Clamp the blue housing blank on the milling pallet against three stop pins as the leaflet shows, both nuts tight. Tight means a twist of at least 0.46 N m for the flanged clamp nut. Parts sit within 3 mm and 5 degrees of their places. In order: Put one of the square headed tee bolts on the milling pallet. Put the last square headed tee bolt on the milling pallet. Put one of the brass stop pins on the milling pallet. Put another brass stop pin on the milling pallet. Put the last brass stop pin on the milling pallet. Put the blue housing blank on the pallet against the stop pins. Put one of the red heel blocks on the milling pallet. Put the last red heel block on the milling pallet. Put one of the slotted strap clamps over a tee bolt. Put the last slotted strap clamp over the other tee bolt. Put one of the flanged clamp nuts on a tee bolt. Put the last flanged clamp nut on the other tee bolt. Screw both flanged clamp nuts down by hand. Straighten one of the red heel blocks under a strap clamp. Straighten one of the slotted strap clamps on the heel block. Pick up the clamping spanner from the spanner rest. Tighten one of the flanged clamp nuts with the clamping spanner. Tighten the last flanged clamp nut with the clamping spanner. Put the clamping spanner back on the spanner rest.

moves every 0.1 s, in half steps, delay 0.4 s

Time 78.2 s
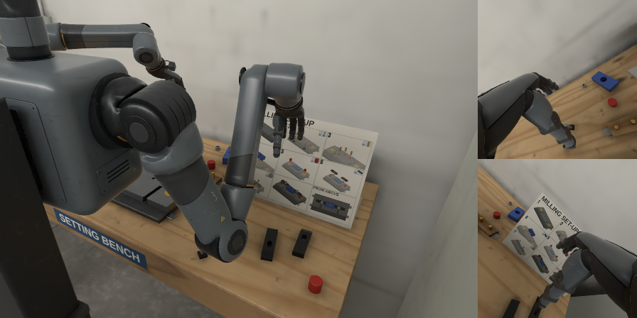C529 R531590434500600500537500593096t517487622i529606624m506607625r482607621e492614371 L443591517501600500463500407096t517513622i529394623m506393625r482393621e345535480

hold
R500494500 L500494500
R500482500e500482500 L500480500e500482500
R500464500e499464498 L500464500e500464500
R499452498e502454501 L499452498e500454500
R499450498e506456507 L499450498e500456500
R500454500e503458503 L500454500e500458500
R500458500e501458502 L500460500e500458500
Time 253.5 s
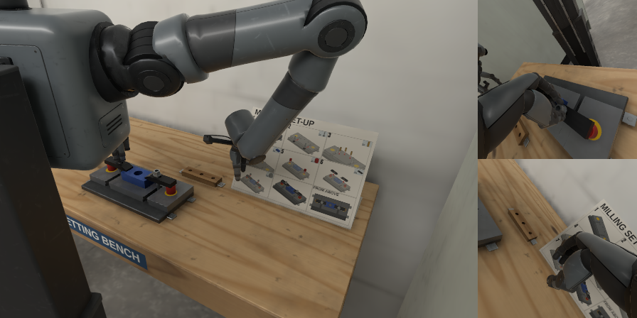C529 R502623452501600501511499599035t517521623i526572624m506572624r487540566e534509378 L397630484501600499466501594010t517467623i525440624m506440625r486457556e328543464

L500504500501584502500
L500504500501586502500e544486510
L502504499500584500500
L502504499500586500500
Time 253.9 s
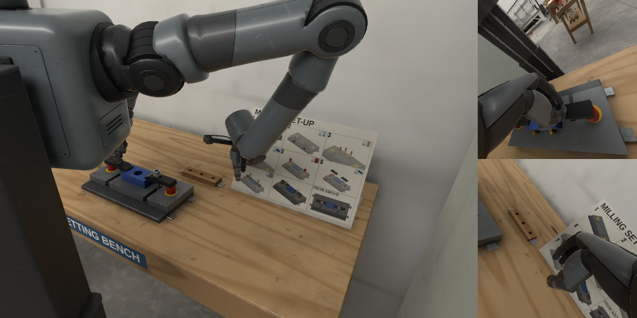C529 R502623452501600501511499599035t517521623i526572624m506572624r487540566e534509378 L397630484501600499528500596010t517467623i525440624m506441625r486457556e340542468

L501504498501586502500e524482506
L502504499501574502500
L502504499500556500500
L501502498500536500500
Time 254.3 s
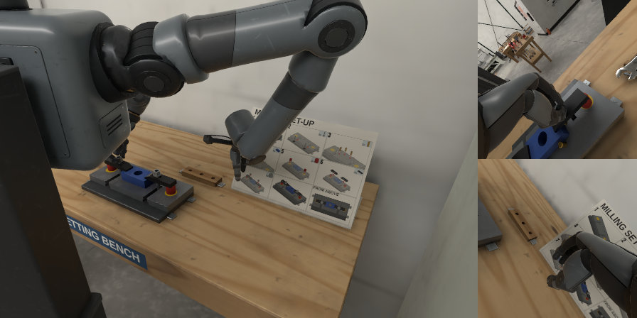C529 R502623452501600501511499599035t517521623i526572624m506572624r487540566e534509378 L397630484501600499579500561010t517467623i525440624m506440625r486457556e347539470

L499498498
L500496500
Lt501480493i499510496m500511495
L502496499t501484495i499509497m500510496
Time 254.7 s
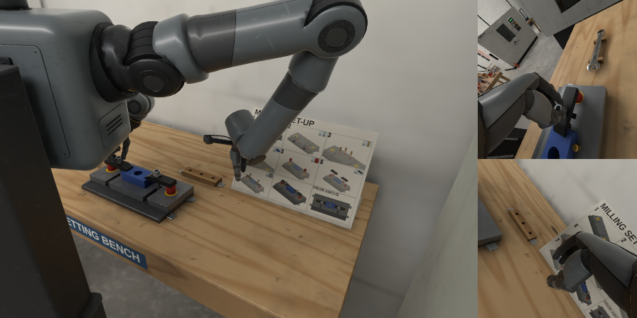C529 R502623452501600501511499599035t517521623i526572624m506572624r487540566e534509378 L397630484500600500597500523010t517467623i525440624m506440625r486457556e350536471

Lt501482494m500510495
Lt501479492i499511496m500511494
Lt501477491i499512496m500513494
hold
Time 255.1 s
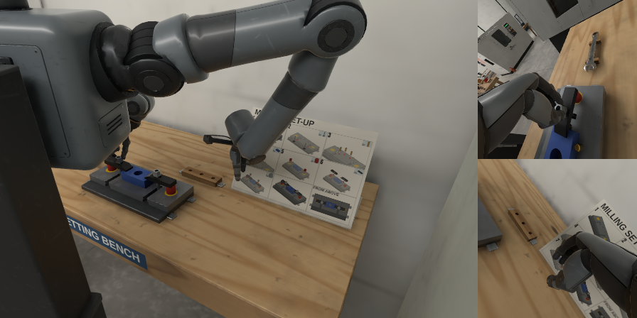C529 R502623452501600501511499599035t517521623i526572624m506572624r487540566e534509378 L397630484500600499598500522011t517468623i525440624m506440625r486457556e350536471

Lt500489497i500506498m500506498
Lt500501500i500500499m500500499
Lt500501500i500499500m500499500
Lt500502500i500498500m500498500
Lt500502500i500498500m500498500
Lt500503500i500497500m500497500
Lt500508500i501491500m500490499r500502504
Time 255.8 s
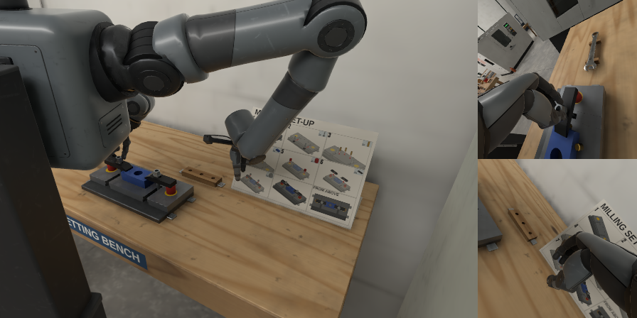C529 R502623452501600501511499599035t517521623i526572624m506572624r487540566e534509378 L397630484500600499598500522014t517470624i525439624m506439625r486457556e350536471

Lt500508500i501491500r500501505
Lr500501505
Lr500501506
Lr500501505
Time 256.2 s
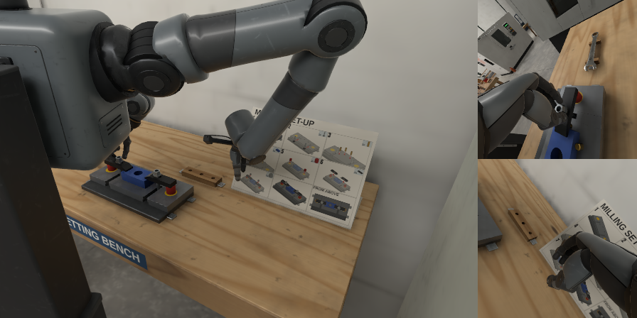C529 R502623452501600501511499599035t517521623i526572624m506572624r487540566e534509378 L397630484500600500598500522022t517473624i525434625m506434625r486458557e350536471

Lr500501504
L499486498r500500502
L498464499
L490450503500490500500r500500501
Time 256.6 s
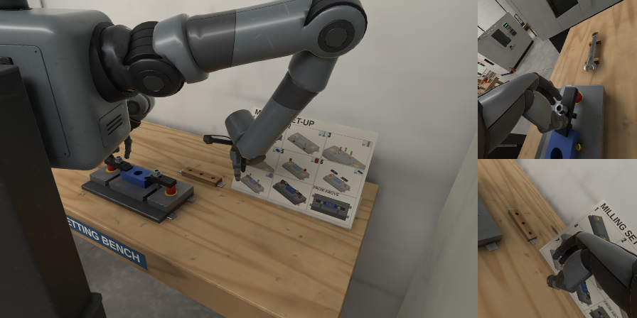C529 R502623452501600501511499599035t517521623i526572624m506572624r487540566e534509378 L397630484500600500598500522035t517479624i526428625m506427624r487460564e350536471

L477452507500472500500
L464468512500456500500
L454486515500444500500
L450498514498440501500e458498491
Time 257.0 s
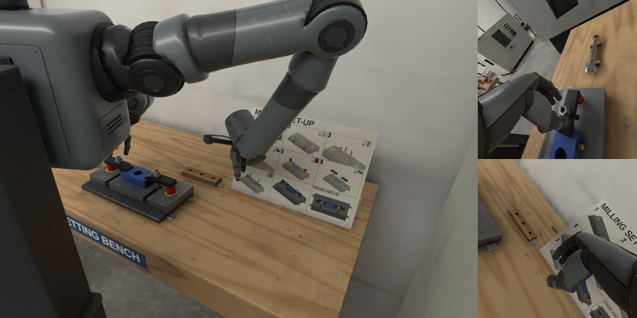C529 R502623452501600501511499599035t517521623i526572624m506572624r487540566e534509378 L396623484500600500597500525035t517479624i526428625m506427624r487460566e347532471

L450502516498438499500e460498491
L452502516500438500500e459500489
L452500514500438500500e454500486
L450502514500438500500e454500484
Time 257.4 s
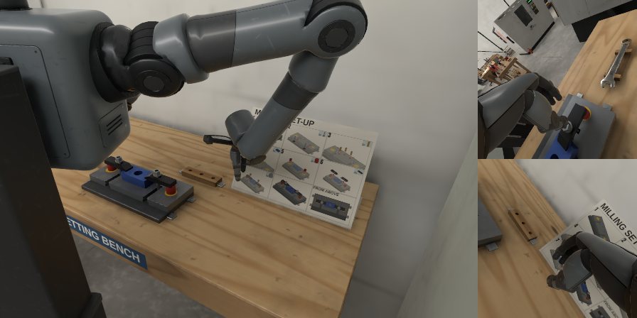C529 R502623452501600501511499599035t517521623i526572624m506572624r487540566e534509378 L387619487500600500580500560035t517479624i526428625m506427624r487460567e338530469

L450502514500438500500e453500482
L450500516499438498500e452498478
L450502514498438499500e457500479
L450502516500438500500e459496478
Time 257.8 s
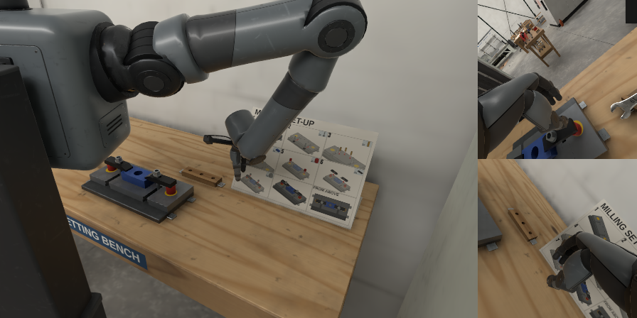C529 R502623452501600501511499599035t517521623i526572624m506572624r487540566e534509378 L377619490500600500544500590035t517479624i526428625m506427624r487460567e328530466

L450502514500440500500e458494477
L452500516500440500500
L452502514500440500500
L450502514500438500500
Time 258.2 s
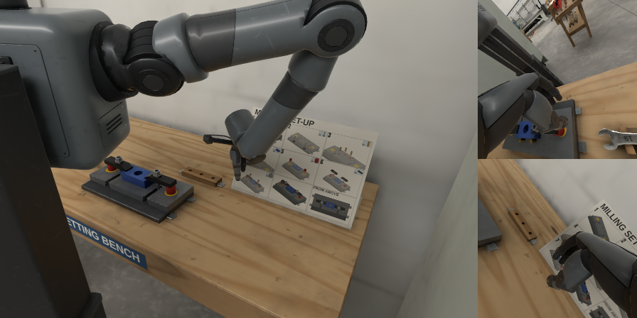C529 R502623452501600501511499599035t517521623i526572624m506572624r487540566e534509378 L366620494500600499498501600035t517479624i526428625m506427624r487460567e319530462

L450502514499438498500
L450500516499440498500
L449502517500438500500e467484470
L445504518500438500500e468486467
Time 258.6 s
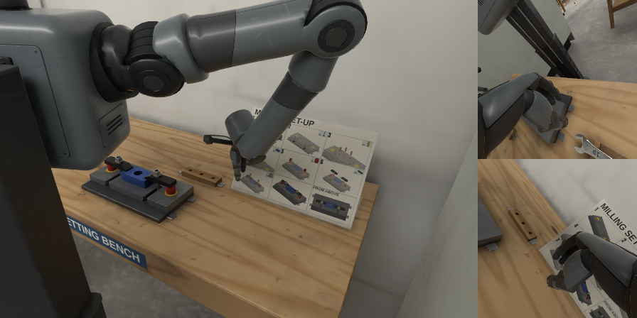C529 R502623452501600501511499599035t517521623i526572624m506572624r487540566e534509378 L355620497500600499453501588035t517479624i526428625m506427624r487460567e309529455

L437508520500442500500e470492469
L435512518500454500500
L442516516500474500500
L463512510500490500500
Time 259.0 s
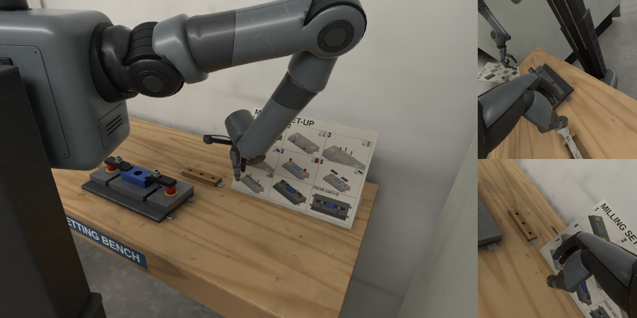C529 R502623452501600501511499599035t517521623i526572624m506572624r487540566e534509378 L344621501501600499418501557035t517479624i526428625m506427624r487460567e302527448

L487506504
hold
hold
hold
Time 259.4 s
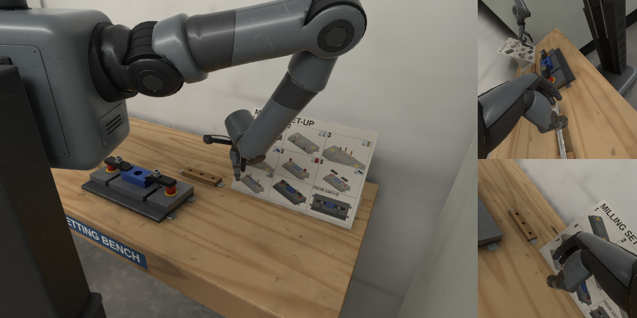C529 R502623452501600501511499599035t517521623i526572624m506572624r487540566e534509378 L333623504501600499407502536035t517479624i526428625m506427624r487460567e299528445

hold
R496474501500498500500
R488452503500492500500
R465448508500472500500 L500500500
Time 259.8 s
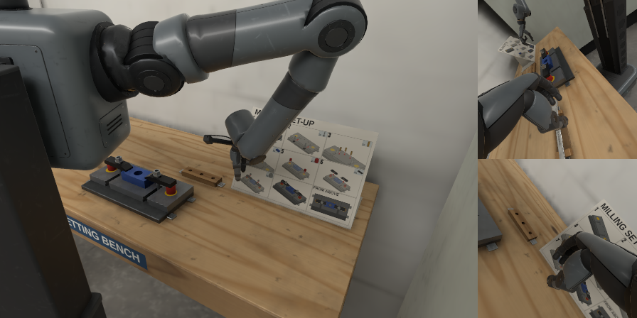C529 R502623452501600501511499599035t517521623i526572624m506572624r487540566e534509378 L333623504501600499407501536035t517479624i526428625m506427624r487460567e299528445

R440458509500452500500
R429474514500440500500
R425490515500438500500
R428498516500440500500
